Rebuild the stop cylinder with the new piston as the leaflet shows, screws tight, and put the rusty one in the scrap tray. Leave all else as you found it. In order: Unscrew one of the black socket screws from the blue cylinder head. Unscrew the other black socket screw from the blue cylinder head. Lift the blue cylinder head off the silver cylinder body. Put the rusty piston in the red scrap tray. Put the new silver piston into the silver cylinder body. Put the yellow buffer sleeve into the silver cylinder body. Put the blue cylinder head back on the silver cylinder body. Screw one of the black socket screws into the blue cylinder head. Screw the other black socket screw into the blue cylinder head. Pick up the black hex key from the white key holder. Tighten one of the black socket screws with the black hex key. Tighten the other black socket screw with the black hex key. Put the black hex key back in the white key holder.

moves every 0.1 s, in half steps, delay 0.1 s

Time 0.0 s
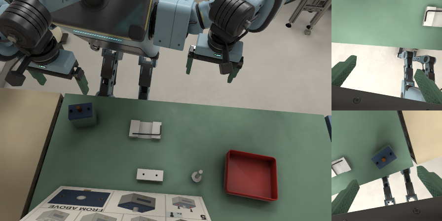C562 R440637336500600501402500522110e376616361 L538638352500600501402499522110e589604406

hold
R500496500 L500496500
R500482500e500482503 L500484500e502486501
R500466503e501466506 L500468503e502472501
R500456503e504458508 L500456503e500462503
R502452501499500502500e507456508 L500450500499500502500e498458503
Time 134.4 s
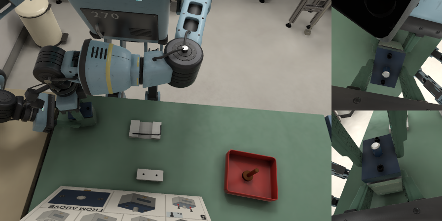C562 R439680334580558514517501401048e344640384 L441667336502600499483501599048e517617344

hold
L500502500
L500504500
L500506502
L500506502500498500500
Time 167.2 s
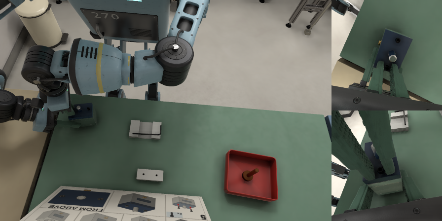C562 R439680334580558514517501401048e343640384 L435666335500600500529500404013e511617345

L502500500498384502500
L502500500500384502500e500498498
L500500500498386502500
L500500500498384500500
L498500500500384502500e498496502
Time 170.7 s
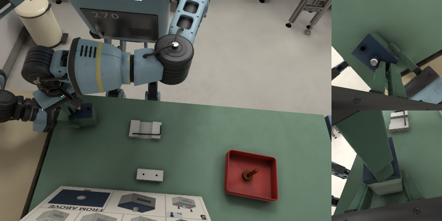C562 R439680334580558514517500401048e343640384 L435666335500600500417500445007e511615345

L500500502502618498500e500496500
L500500502502616498500
L500500502502616496500
L500500502502616496500
L500500502502618498500e500498500
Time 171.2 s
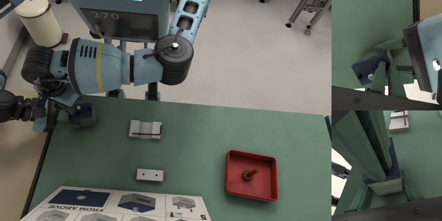C562 R439680334580558514517500401048e343640384 L435666335500600500414500551007e511616346

L500500500502616498500
L500500500500616498500
L500500500500616498500
L500500502502616498500e500496500
L500500502502616496500
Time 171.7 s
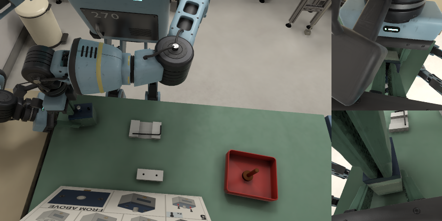C562 R439680334580558514517501401048e343640384 L435666335500600500508500600007e511617345

L500500502502616498500
L500500502502616498500
L502500500500616498500e500498500
L500500500500616498500
L502500500502616498500
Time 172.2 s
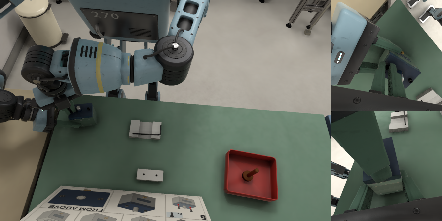C562 R439680334580558514517500401048e344640384 L435666335500600500593500537007e511616346

L502500500502616498500
L500500500500618498500e500496498
L500500500500616498500
L500500500502616498500
L500500500502616498500e498498500
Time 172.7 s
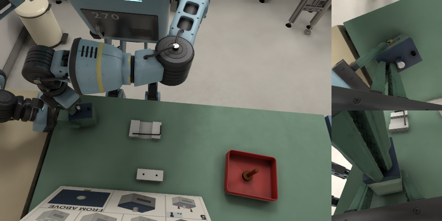C562 R439680334580558514517501401048e343640384 L435666335500600500574500433007e511616345

L500500500500602498506
L498500500500558498500
L498500500500518500500
hold
hold
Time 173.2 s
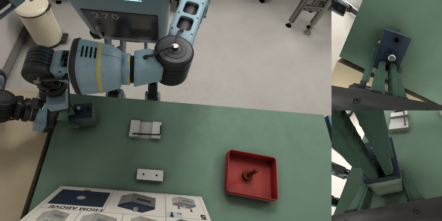C562 R439680334580558514517501401048e343640384 L435666335500600500524500403007e511616345

hold
hold
hold
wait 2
L502492500500466500500
L500486500500430500500
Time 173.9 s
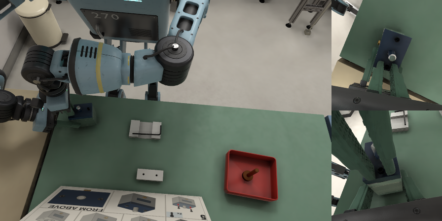C562 R439680334580558514517501401048e343640384 L435666335500600500528500404013e511616345

L500480500500406502500e498484502
L500476502498392502500e500480502
L500476500498388502500e500482502
L500478500500388502500e500488500
L504482500498386502500e504486500
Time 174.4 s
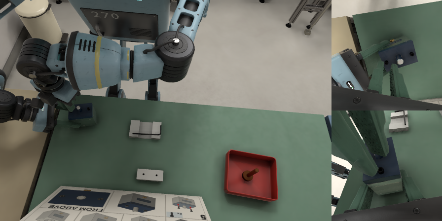C562 R439680334580558514517501401048e344640384 L435660335500600500595500468013e511613346

L510492502498386502500e510490498
L514496503500390502500
L516502503500392502500
L516500501498388502500e514494497
L516500503500388502500e514492497
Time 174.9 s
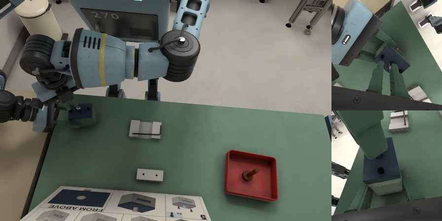C562 R439680334580558514517501401048e344640384 L438658336500600500573500568013e514611345

L514498503500388502500e514496497
L516500503500386502500e514496497
L516500503500384502500e516492499
L516500505500388502500
L516500503500386500500
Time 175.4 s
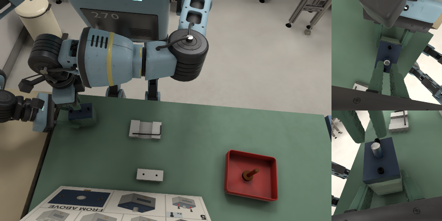C562 R439680334580558514517500401048e343640384 L442658336500600500474500596013e518609344

L516502503500386500500e514492499
L516500503498388502500
L516498503498386502500
L514498503500386502500e516494499
L514502503500386502500e514486501
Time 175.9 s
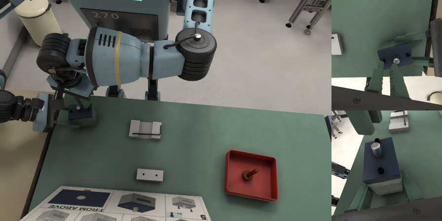C562 R439680334580558514517501401048e344640384 L447658337500600500402500521013e523608344

L510508502498386502500
L502512500498386502500
L500520500500386502500
L500518500500390502500e500496500
L502514500498402502500
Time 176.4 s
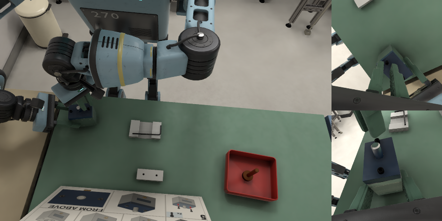C562 R439680334580558514517501401048e344640384 L448661337500600500436500423013e525607344

L500510500498422500500
L500506500500454500500
hold
hold
hold
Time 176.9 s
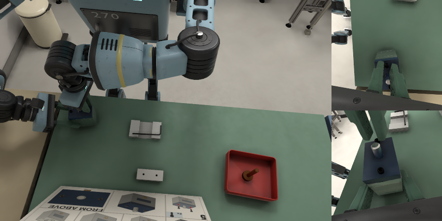C562 R439680334580558514517501401048e344640384 L448663337501600500479501402013e525606344

L498504500
L498508500498500502500
L498510502
L500510502
L500508500
L500502500500500500493
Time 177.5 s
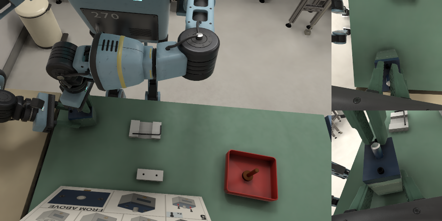C562 R439680334580558514517501401048e344640384 L448665338500600500479499402013e525607344

L500500500
hold
L500500500
L500500500500508500500
L500500500500550498500
